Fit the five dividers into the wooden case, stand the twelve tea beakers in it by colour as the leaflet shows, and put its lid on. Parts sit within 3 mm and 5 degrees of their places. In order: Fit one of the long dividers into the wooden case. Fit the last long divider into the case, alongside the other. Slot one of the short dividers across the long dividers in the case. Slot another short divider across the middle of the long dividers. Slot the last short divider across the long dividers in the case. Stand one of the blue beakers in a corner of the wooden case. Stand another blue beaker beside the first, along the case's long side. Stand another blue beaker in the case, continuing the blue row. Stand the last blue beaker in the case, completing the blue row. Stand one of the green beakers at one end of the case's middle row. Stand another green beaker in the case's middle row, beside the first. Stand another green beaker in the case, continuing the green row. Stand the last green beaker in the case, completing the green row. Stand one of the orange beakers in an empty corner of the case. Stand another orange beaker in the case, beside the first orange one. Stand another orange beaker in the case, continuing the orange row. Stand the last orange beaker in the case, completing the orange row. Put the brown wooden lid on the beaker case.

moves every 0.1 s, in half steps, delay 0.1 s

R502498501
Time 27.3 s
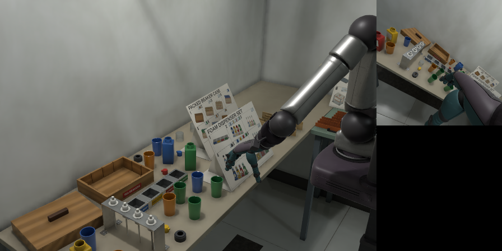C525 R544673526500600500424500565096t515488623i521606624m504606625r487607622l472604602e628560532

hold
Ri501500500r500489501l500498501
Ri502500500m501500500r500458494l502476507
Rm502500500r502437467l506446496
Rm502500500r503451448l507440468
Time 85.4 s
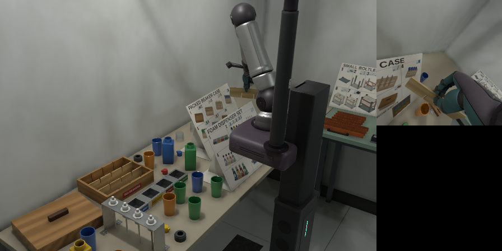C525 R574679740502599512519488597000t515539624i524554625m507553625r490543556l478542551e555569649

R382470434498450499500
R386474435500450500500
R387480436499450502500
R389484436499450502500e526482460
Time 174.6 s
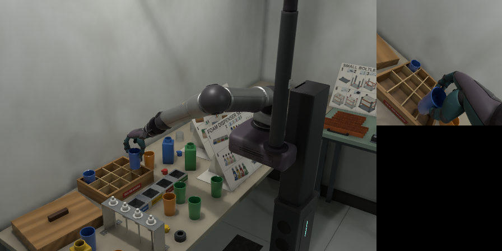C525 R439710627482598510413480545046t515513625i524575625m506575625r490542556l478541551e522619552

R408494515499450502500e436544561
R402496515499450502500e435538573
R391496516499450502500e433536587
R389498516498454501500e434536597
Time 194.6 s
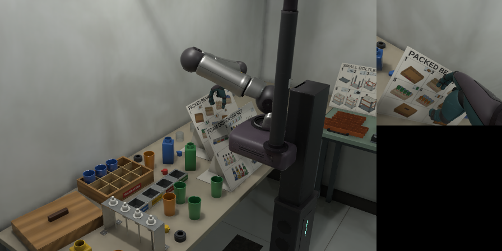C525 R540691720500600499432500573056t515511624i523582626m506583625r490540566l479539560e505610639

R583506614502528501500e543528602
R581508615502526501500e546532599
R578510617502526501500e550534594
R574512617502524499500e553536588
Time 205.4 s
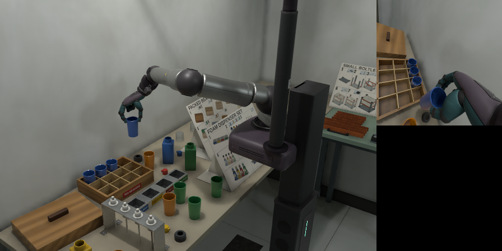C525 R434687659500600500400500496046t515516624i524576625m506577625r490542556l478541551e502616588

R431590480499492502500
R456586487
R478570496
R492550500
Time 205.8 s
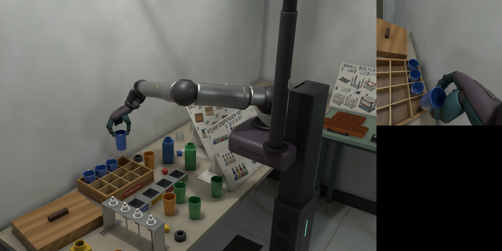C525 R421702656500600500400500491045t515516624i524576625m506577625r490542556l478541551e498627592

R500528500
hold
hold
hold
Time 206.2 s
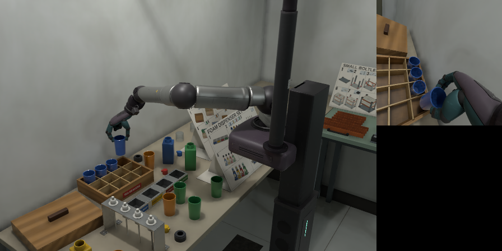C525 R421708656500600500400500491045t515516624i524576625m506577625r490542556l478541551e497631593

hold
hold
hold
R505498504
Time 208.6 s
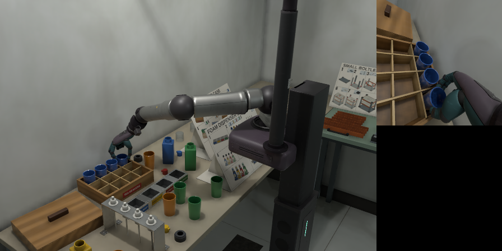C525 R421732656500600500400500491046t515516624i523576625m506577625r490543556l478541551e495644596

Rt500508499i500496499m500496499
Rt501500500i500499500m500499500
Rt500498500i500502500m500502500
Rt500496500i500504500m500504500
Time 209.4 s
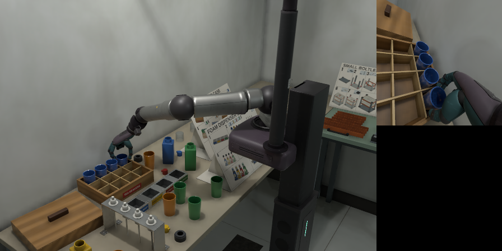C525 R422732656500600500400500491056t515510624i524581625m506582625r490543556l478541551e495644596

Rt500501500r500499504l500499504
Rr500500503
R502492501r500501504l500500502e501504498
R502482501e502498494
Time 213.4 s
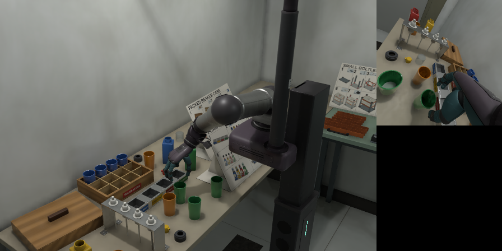C525 R490724600500600500409500459063t515508624i524585625m506586625r490540566l478539559e531624543

R505548491i500501500e495540496
R503546497e492538498
R502534501e494532498
R502524501
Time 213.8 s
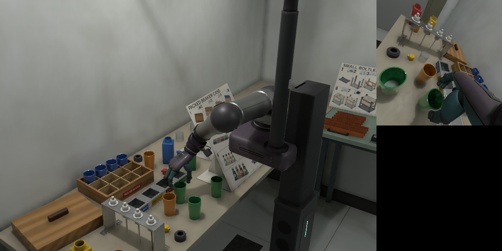C525 R491732598500600500409500459064t515507624i524586625m506586625r490540566l478539559e530630542

R502512501
hold
hold
hold
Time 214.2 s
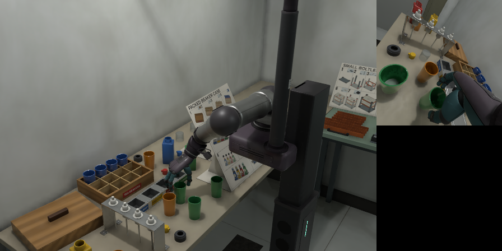C525 R491734598500600500409500459064t515507624i524586625m506586625r490540566l478539559e530633542

Rt500505500i500495500m500495500
hold
Rt500505500i500495500m500495500
Rt500504500i500495500m500495500
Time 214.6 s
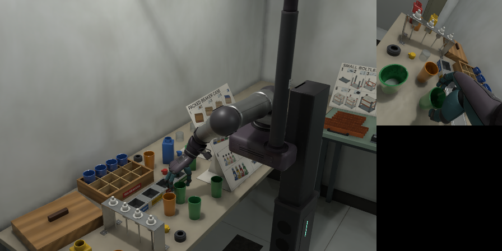C525 R491734598500600500409500459056t515511624i524582625m506582625r490540566l478539559e530633542

Rt500504500i500495500m500495500
Rt500504500i500495500m500495500
Rt500499500i500495500m500495500
Rt499500500i500499500m500499500
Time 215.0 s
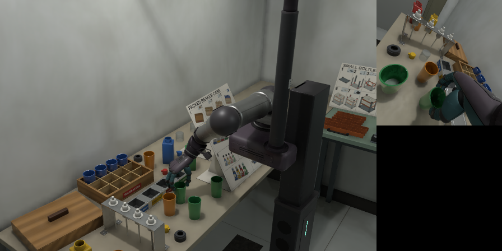C525 R491734598500600501409500459048t515513625i524577625m506577625r490540566l478539559e530633542

Rt500507499i499498499m500498499r500500499
Rt501515498i499496499m500496499r500500497l501501498
Rt501518497i499494499m500494498
Rt501516498i500493499m500493498r500500497l501501497
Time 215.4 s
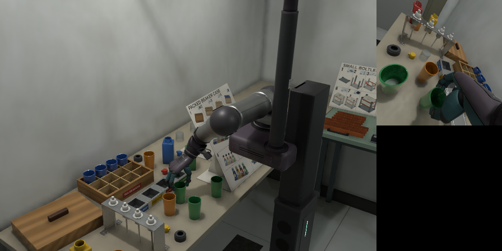C525 R491734598500600501409500459046t515515624i523576625m506576625r490540564l479539558e530633542

Rt501516498i499491499m500491498r500500497
Ri499491499r500500497l500500498
Rr500500497l500500498
hold
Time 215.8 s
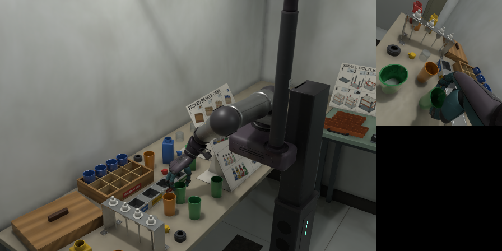C525 R491734598500600500409500459046t515515624i524575625m506576625r490540561l479540555e530633542

R501496502t501517498r500501497l500501498
R501480502
R501460502r500501498l500501498
R496440501e514446502
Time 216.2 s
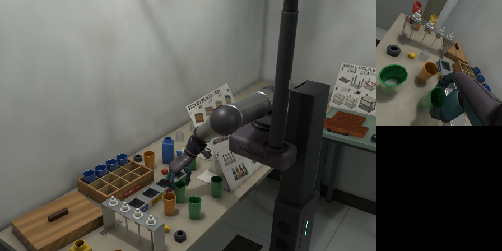C525 R490732598500600501409500459046t515515624i524575625m506576625r490541558l478541553e530633542

R489426501e521438500
R470426504498502499500r500501499l500501499e515440504
R448430508498504499500
R416440511500508500500
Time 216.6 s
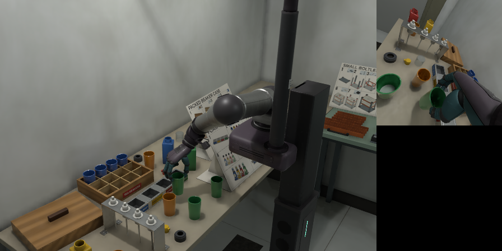C525 R487721598500600500409500460046t515515625i524575625m506576625r490542557l478542551e532623542

R391446516500510500500r499501499e481462528
R374456517500512500500e473476528
R367464520500514500500e463492533
R363472518499516502500e459502534
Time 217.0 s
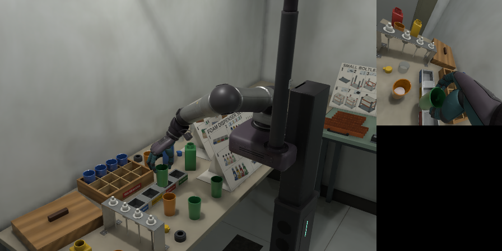C525 R469713601501600500406500465046t515515625i524575625m506576625r490543556l478542551e530616547

R363476518499518502500e456510535
R363482518501520502500e453518538
R363484518501520502500e453522538
R364488517501518502500e450530544
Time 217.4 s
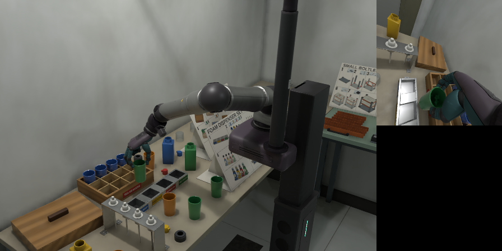C525 R446709604501600500403500475046t515515625i524575625m506576625r490543556l478542551e522617553

R364490517499518502500e447538547
R364492517499516502500e445544553
R366494517499516502500e443550558
R379496515499512502500
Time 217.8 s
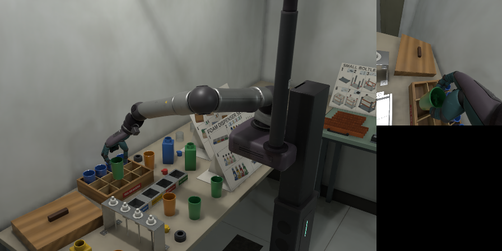C525 R422708607501600500401500485046t515515625i524575625m506576625r490543556l478542551e513623561

R398498514501510502500
R426500510
R450500506499504502500
R474498503
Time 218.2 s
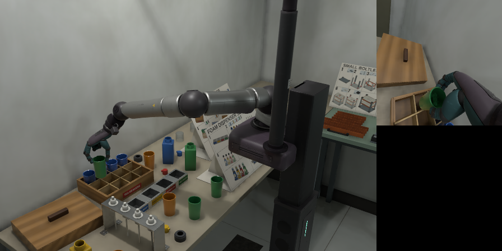C525 R405708609500600500401500490046t515515625i524575625m506576625r490543556l478542551e505630571

R491498502500502500500
hold
hold
R502498499499500502500
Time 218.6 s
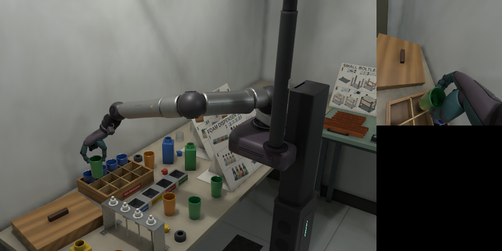C525 R402708609500600500400500491046t515515625i524575625m506576625r490543556l478542551e504632573

hold
hold
hold
hold
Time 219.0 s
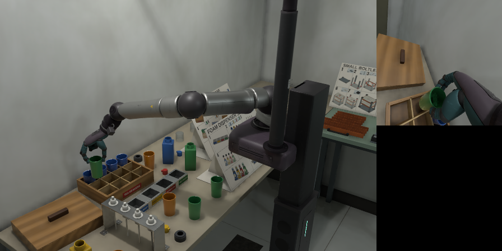C525 R402708609500600500400500491046t515515625i524575625m506576625r490543556l478542551e504632573

R504496501
R504494501
hold
hold
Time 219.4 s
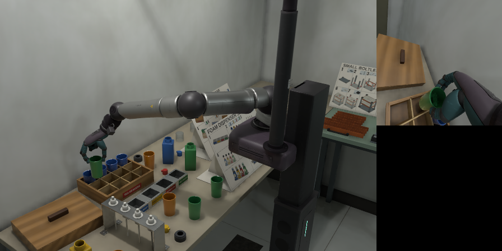C525 R402708609500600500400500491046t515515625i524575625m506576625r490543556l478542551e504632573

hold
R504514499
R504534499
R504558499
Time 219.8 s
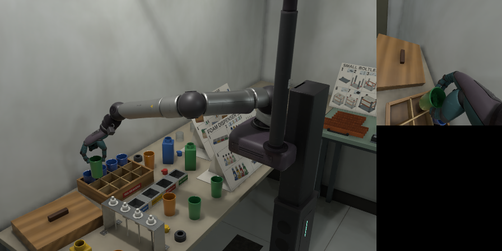C525 R402709609500600500400500491046t515515625i524575625m506576625r490543556l478542551e504632573

R504570501
R504578501
R504578501
R504572499e493550508
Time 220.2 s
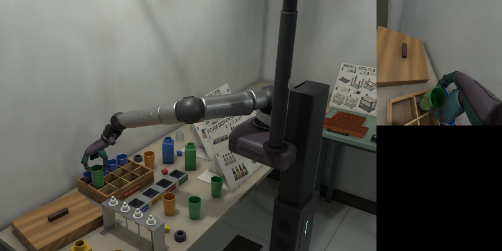C525 R402721609500600500400500491046t515515625i524575625m506576625r490543556l478542551e502637574

R504560499
R504542501
R504526501
R502512501
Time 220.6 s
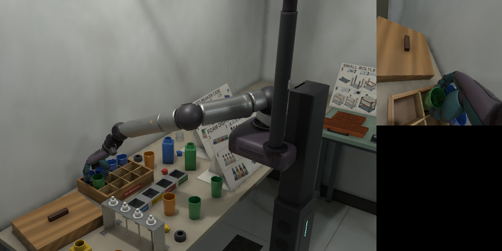C525 R403731609500600500400500491046t515515625i524575625m506576625r490543556l478542551e502644576

hold
hold
hold
Rt500513498i500494499m500494498
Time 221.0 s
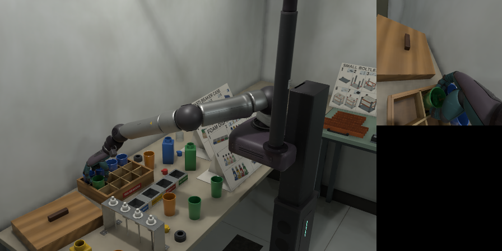C525 R403732609500600500400500491046t515515625i524575625m506576625r490543556l478542551e501646576

Rt500504500i500498500m500498500
Rt500499500i500501500m500501500
Rt500497500i500503500m500503500
Rt500495500i500505500m500505500
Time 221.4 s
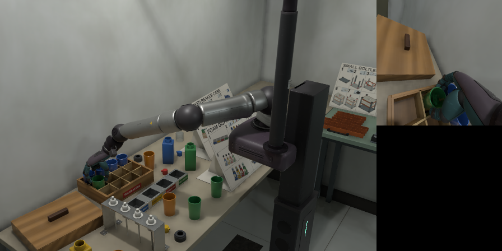C525 R402732609500600500400500491049t515513625i524576625m506577625r490543556l478542551e501646576

hold
Rt500499500i500504500m500503500r500499502l500499502
Rr500499504l500499503
Rr501497505l501498505
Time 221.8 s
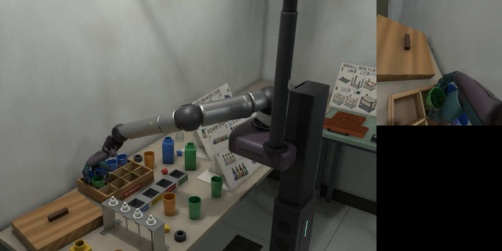C525 R403732609500600500400500491057t515510625i524582625m506582625r490542557l478541552e501646576

Rt500501500r500499506l501499503
Rt500501500
R504488501r500501503l500500502
R504476499r500500502
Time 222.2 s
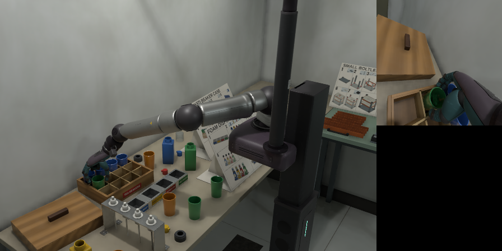C525 R403732609500600500400500491057t515511625i524582625m506582625r490540563l478540556e501646576

R509464496r500500502
R518460495501498498500l500500501
R537460488502492494500
R556462481503486490500l501500501
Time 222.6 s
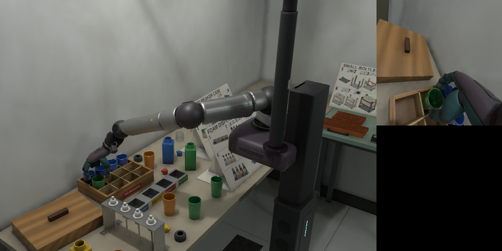C525 R404727609500600500400500490056t515511625i524582625m506582625r490541566l478540558e502642575

R582466470502474486500
R600470465503464484500l501499501e530454455
R607476462501456488500
R605482462502452494500
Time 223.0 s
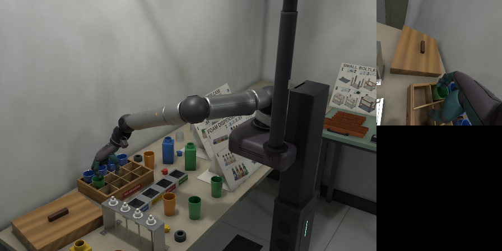C525 R417722604507600502403508475056t515511625i524582625m506582625r490541566l479539559e506634568

R600488465498452499500
R597490466497450503500e527466472
R594492469494452507500e523470478
R597492468493452508500e523474480
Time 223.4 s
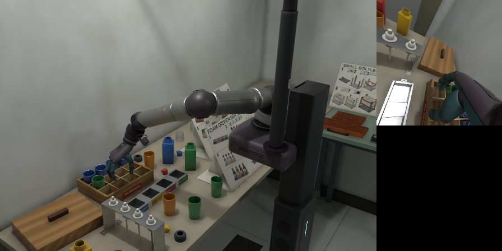C525 R434720598506600504414507450056t515511625i524582625m506582625r490541566l479539559e511627562

R599494466491452510500e522472481
R606496466488452511500e519476485
R613496464486454513500e519478485
R621496462484456512500e522480481
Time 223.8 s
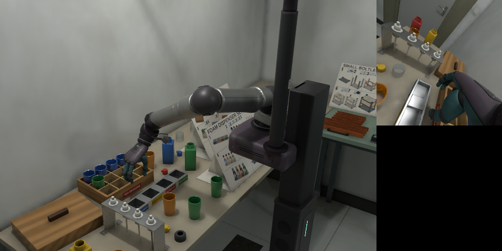C525 R450719592499600500431499428056t515511625i524582625m506582625r490541566l479539559e515622559

R629496458484460512500e525482480
R636498454483462510500e525484478
R638500455485466508500e528486477
R641502454486470506500e528490477
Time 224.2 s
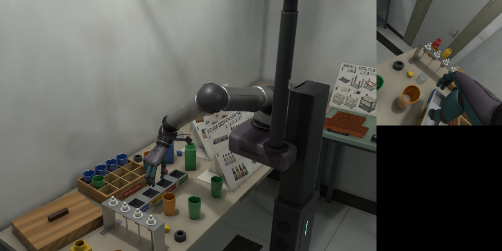C525 R471718585493599490450488414056t515511625i524582625m506582625r490541566l479539559e519619555

R638506455488472505500e528498475
R632510455489472503500e527504472
R606512464494476500500e524508476
R576512474496484499500e518510482
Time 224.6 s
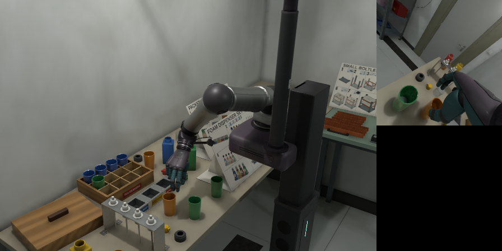C525 R493720577492598482465480408056t515511625i524582625m506582625r490541566l479539559e524617551

R546510486498490499500e510510488
R529510492
R516510496
R509508498
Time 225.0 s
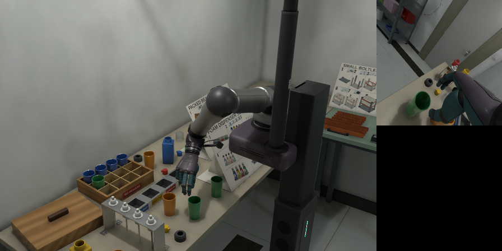C525 R501721574494598481470480407056t515511625i524582625m506582625r490541566l479539559e527619548

hold
hold
hold
hold
